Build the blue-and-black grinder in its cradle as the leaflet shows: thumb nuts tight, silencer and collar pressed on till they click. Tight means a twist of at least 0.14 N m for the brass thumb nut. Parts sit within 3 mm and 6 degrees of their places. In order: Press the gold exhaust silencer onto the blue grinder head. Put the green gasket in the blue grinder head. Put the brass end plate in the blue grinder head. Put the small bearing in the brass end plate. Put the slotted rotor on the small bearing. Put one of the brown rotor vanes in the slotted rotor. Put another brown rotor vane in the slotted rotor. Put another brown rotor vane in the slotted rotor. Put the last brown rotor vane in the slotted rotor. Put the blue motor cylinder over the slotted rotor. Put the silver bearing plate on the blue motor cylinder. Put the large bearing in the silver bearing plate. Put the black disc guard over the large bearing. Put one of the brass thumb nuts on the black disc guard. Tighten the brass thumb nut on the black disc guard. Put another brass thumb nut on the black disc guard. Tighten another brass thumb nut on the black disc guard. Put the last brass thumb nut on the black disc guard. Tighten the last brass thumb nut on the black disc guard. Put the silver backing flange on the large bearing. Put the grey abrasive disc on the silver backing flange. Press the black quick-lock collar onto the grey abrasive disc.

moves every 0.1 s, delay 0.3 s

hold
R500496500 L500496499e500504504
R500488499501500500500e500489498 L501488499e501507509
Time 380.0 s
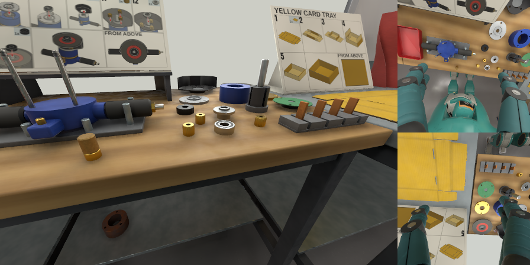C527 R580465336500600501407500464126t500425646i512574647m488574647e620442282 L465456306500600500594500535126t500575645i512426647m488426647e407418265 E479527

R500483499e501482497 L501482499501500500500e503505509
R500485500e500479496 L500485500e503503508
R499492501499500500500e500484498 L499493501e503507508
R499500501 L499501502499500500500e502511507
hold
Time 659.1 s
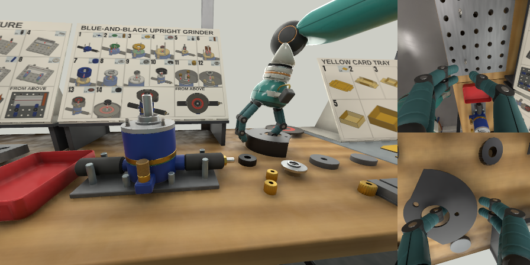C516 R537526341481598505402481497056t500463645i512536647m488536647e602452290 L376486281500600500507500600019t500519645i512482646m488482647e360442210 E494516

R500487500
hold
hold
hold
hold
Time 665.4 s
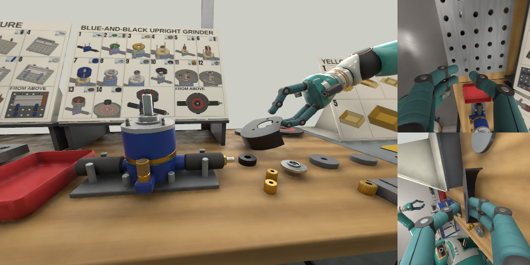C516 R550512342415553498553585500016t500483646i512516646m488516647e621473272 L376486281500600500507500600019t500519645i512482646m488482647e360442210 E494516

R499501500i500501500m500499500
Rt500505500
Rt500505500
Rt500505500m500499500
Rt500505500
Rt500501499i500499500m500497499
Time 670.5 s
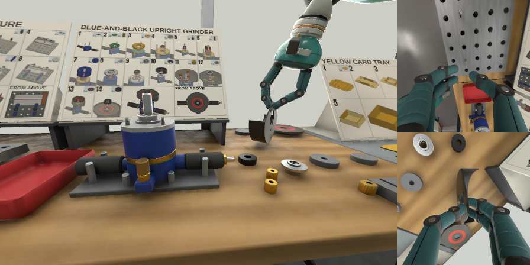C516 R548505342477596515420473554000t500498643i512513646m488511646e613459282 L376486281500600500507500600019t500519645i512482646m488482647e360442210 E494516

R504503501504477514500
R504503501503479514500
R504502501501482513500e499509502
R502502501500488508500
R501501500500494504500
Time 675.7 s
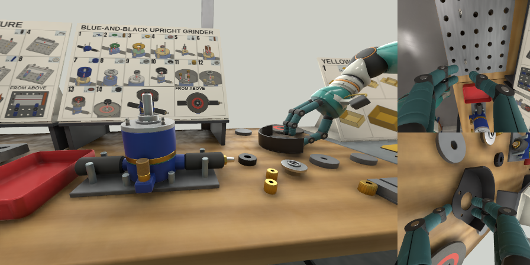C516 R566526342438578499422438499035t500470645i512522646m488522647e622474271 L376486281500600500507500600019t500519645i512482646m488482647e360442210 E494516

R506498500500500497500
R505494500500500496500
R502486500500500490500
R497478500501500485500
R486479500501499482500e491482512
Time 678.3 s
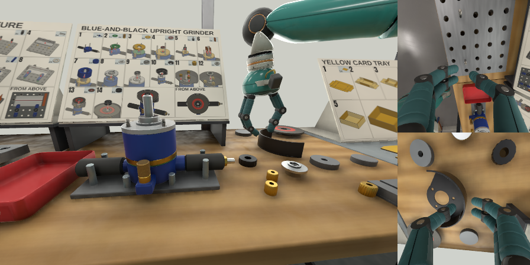C516 R541522341516599500401516497028t500477646i512522646m488522647e593467298 L376487281500600500507500600019t500519645i512482646m488482647e361442210 E494516

R499508500
R500505500
hold
hold
hold
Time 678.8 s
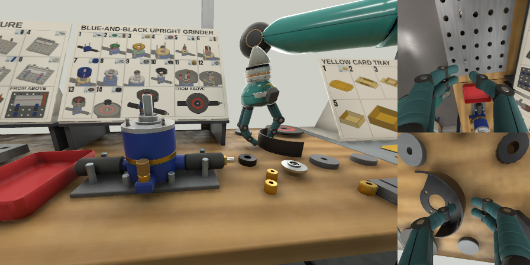C516 R541527341517599500401517497028t500477646i512522646m488522647e592469298 L376486281500600500507500600019t500519645i512482646m488482647e360442210 E494516

Rt500506500i500496501m500495500
hold
Ri500496500m500495500
Rt500506500i500494500m500495500
Rt500506500i500494500m500495500
Rm500495500
Rt500506500i500494500m500495500
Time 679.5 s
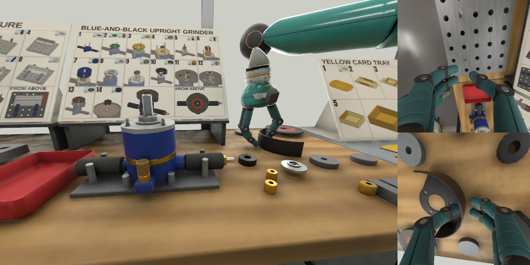C516 R541528341517599500401517497019t500482646i512519647m488518647e592470298 L376486281500600500507500600019t500519645i512482646m488482647e360442210 E494516

Rt500506500i500494500m500495500
Rt500506500i500494500m500495500
Rt500501500i500494500m500495500
Ri500495500m500495500
Rt500511495i500492497m500493497
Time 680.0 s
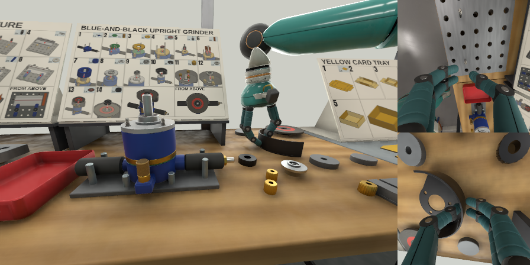C516 R541528341517599500401517497004t500490646i512511647m488511647e592470298 L376486281500600500507500600019t500519645i512482646m488482647e360442210 E494516

R500500500500500499500t500522488i500486492m500487493
Rt500529482i500480488m500481489
Rt500527483
Ri500480489m500481490
hold
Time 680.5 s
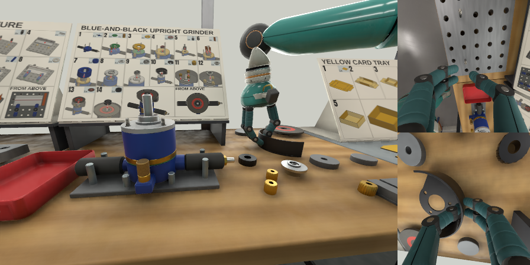C516 R541528341517598500402517497000t500492646i512507647m488507647e592470298 L376486281500600500507500600019t500519645i512482646m488482647e360442210 E494516

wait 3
R500496500
R500493500
R499491500
R500490500
R500487500
R500487500
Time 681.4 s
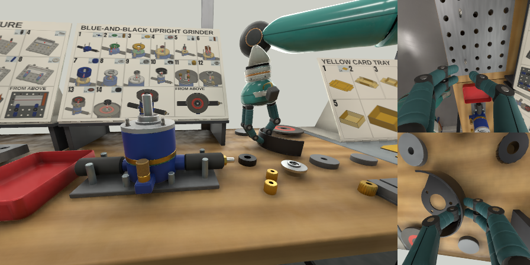C516 R541527341517598500402517497000t500493645i512506646m488507646e592469298 L376486281500600500507500600019t500519645i512482646m488482647e360442210 E494516

R500492500
hold
hold
R499487500
R498475499500501499500
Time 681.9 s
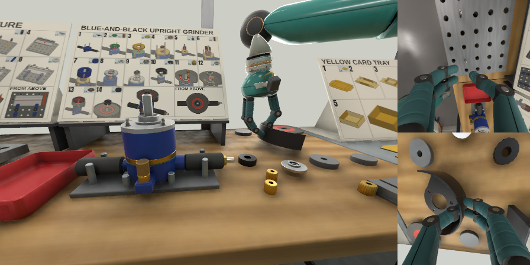C516 R541522341517599500402517497000t500493645i512506646m488507646e592467298 L376486281500600500507500600019t500519645i512482646m488482647e360442210 E494516

R495466497500503499500e496480501
R492464494500506499500e494472501
R486464491500510498500e488466502
R480467488500514498500e484466502
R475472485500517498500e480467502
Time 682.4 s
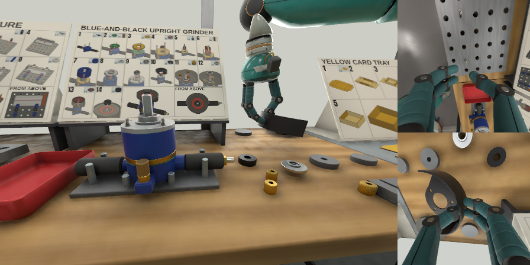C516 R539511340517599500402517500000t500493645i512506646m488507646e591462299 L376486281500600500507500600019t500519645i512482646m488482647e360442210 E494516

R472478483499520498500e477472503
R469483481499522498500e475482505
R467487481499523497500e474487505
R466488483499523498500e472483503 Le500502500
R465488485499524498500e470482501
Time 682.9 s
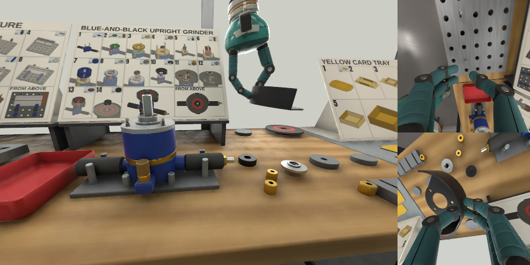C516 R526496333519598494407520530000t500493645i512506646m488507646e582445300 L376486281500600500507500600019t500519645i512482646m488482647e360442210 E494516

R465488487499525498500e470490502
R463486489499525498500e469491501
R463489492498525498500e467495501
R462487495499525499500e468494499
R462489498498525499500e466498499
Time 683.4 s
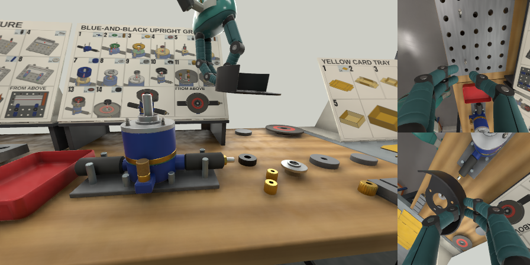C516 R507490324517597484430523568000t500493645i512506646m488507646e566437302 L376486281500600500507500600019t500519645i512482646m488482647e360442210 E494516

R462486500498525499500e466496496
R462489500498525499500e465499496
R464493500499524499500e470501495
R474503500499518500500e480504498
R485516500499510500500e492508500
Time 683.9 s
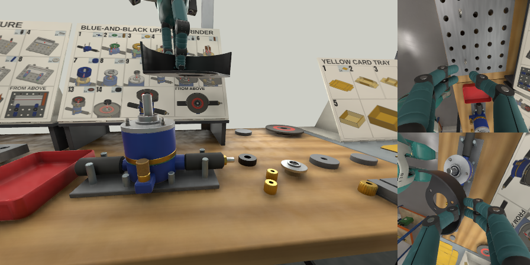C516 R486483323508596474469527591000t500493645i512506646m488507646e547435302 L376486281500600500507500600019t500519645i512482646m488482647e360442210 E494516

R494521500499504500500
R498519500500501500500
R500517500
R501515500
R501509500
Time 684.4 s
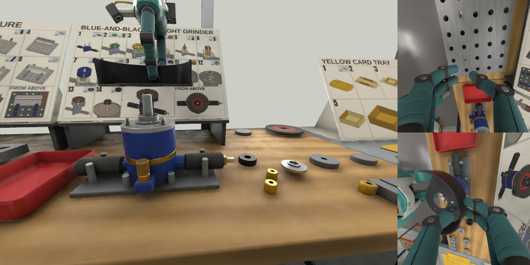C516 R475489323503596472491528595000t500493645i512506646m488507646e538438301 L376486281500600500507500600019t500519645i512482646m488482647e360442210 E494516

R500503500
R500500500499500501500
hold
hold
hold
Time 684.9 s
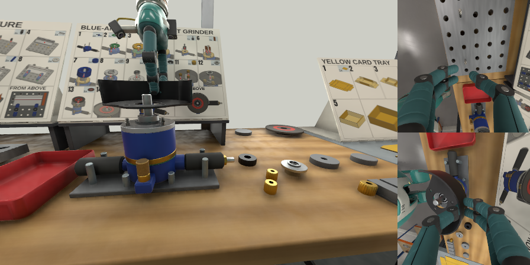C516 R476495323502596472492528596000t500493645i512506646m488507646e539441302 L376486281500600500507500600019t500519645i512482646m488482647e360442210 E494516

R499501499499500499500
R499504499498501499500
R500506499497501499500
R500505500
R500503500498500500500
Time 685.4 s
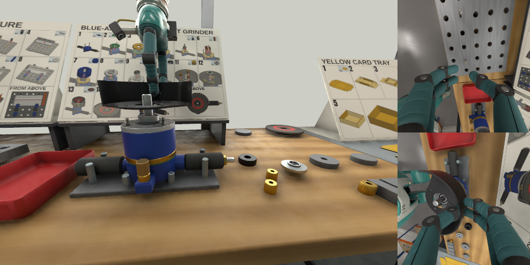C516 R475495323502596471491529595000t500493645i512506646m488507646e539442303 L376486281500600500507500600019t500519645i512482646m488482647e360442210 E494516

hold
hold
hold
R500499500
hold
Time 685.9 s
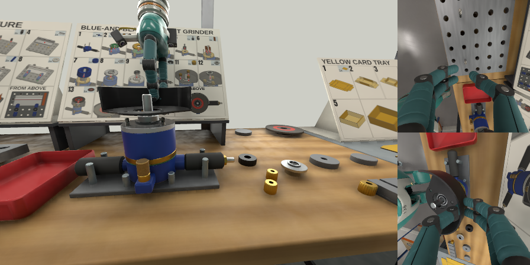C516 R475498322502595468492532595000t500493645i512506646m488507646e538444303 L376486281500600500507500600019t500519645i512482646m488482647e360442210 E494516

hold
R500501500
R500503500
R500503500
R500503500
R500503500
R500503499
hold
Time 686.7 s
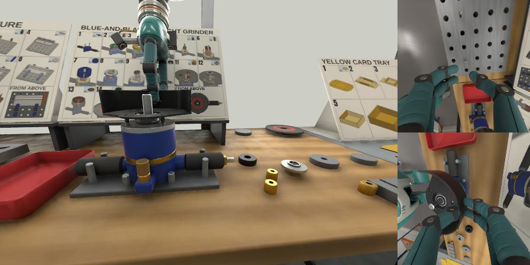C516 R475499323502595468492532595000t500493645i512506646m488507646e538445303 L376486281500600500507500600019t500519645i512482646m488482647e360442210 E494516

hold
R500499500
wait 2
R500500500
R500501500
R500502500
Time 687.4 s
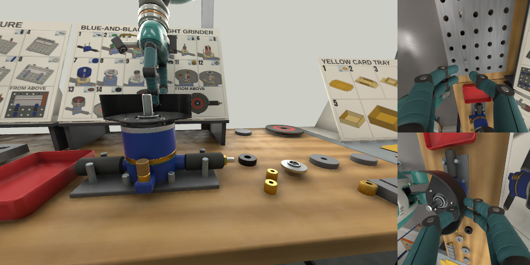C516 R475501323502595468492532595000t500493645i512506646m488507646e538446303 L376486281500600500507500600019t500519645i512482646m488482647e360442210 E494516

R500502499
hold
hold
R501499500
hold
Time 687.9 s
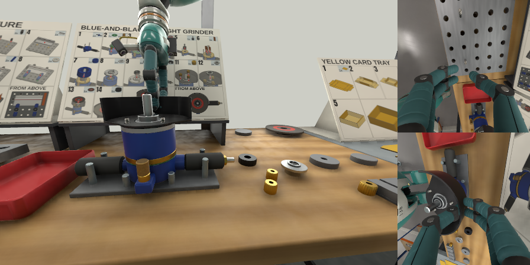C516 R475502323502595468492532595000t500493645i512506646m488507646e538446304 L376486281500600500507500600019t500519645i512482646m488482647e360442210 E494516

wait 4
R500499499
hold
hold
R501500499500500500500t500514493i500490495m500490495
Rt500501500i500499500m500499500
Rt500498500i500501500m500501500
Rt500497500i500502500m500502500
Rt500497499i500503499m500503499
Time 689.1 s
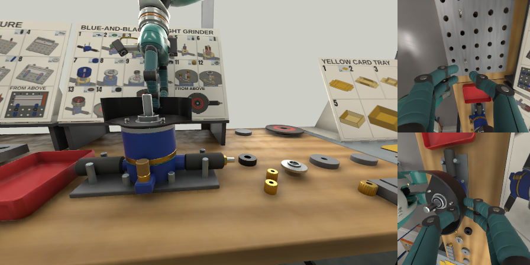C516 R475502322502595469492531595000t500493645i512507646m488507646e539446304 L376486281500600500507500600019t500519645i512482646m488482647e360442210 E494516

Rt500492500i500507500m500508500
Rt500493500i500508500m500509500
Ri500506500m500506500
Ri500502500m500502500
Rm500499500
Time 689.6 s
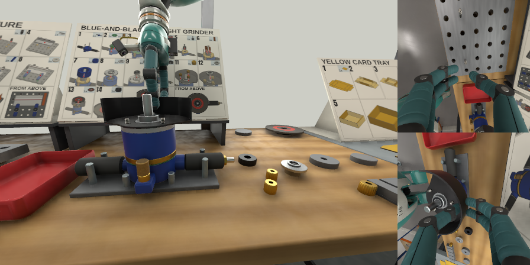C516 R476502322502595469492532595006t500488645i512511646m488511646e539446304 L376486281500600500507500600019t500519645i512482646m488482647e360442210 E494516

hold
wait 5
R500488500t500496500i500504500m500504500e497491498
R500475500
R505464497502496500500i500503500
R513462493503491500500
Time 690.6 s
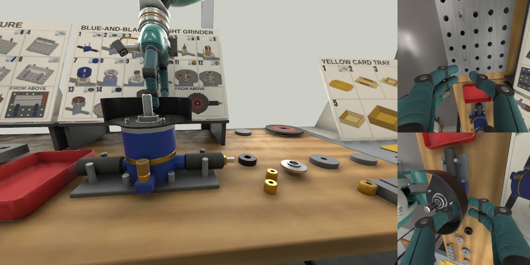C516 R476502322502595468492532595016t500483646i512516646m488516646e539446304 L376486281500600500507500600019t500519645i512482646m488482647e360442210 E494516

R526474486505481501500
R538493479507472502500e544484499
R544502476508468504500e552488498
R545503476507467505500e554492495
R544505475506467505500
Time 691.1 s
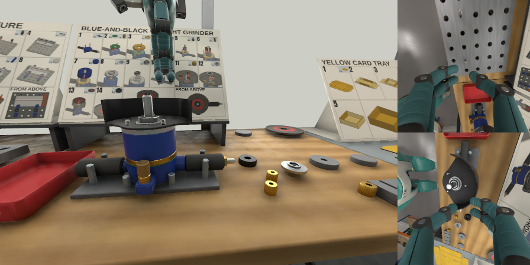C516 R482487319506596474478527594023t500479646i512519647m488520646e545437302 L376487281500600500507500600019t500519645i512482646m488482647e361442210 E494516

R544508475506468506500
R542512477505470507500
R539517479503472506500
R533524482502476505500
R527529485501480505500
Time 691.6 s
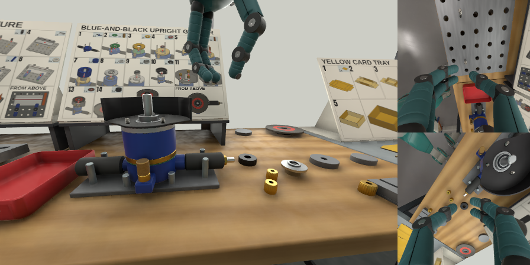C516 R505489306507600494425509566023t500479646i512519647m488520646e575433298 L376486281500600500507500600019t500519645i512482646m488482647e360442210 E494516

R520532489501485504500e527514489
R515534492500489503500
R510534494500493502500
R506533496500496501500
R503529498500498501500
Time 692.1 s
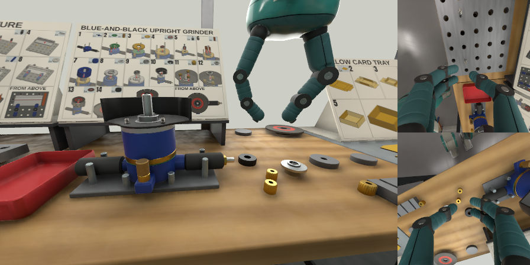C516 R522503297498600501404498529023t500479646i512519647m488520646e597442291 L376486281500600500507500600019t500519645i512482646m488482647e360442210 E494516

R501524499
R500515499
R500507500
hold
hold
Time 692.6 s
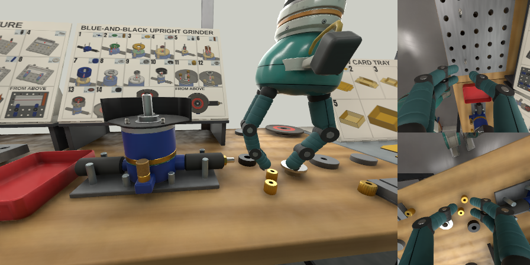C516 R525521295496600501402496522023t500479646i512519647m488520646e601450291 L376486281500600500507500600019t500519645i512482646m488482647e360442210 E494516

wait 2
R499510500
R499520500
R499520500
R500515500
R500508499
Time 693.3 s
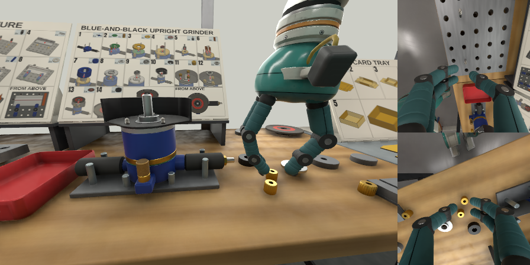C516 R525523296496600501403496522023t500479646i512519647m488520646e601452291 L376486281500600500507500600019t500519645i512482646m488482647e360442210 E494516

R500502500500499500500
R500500500
R500500500500500500500
Rt500505500i500496500m500497500
Rt500506500i500495500m500496500
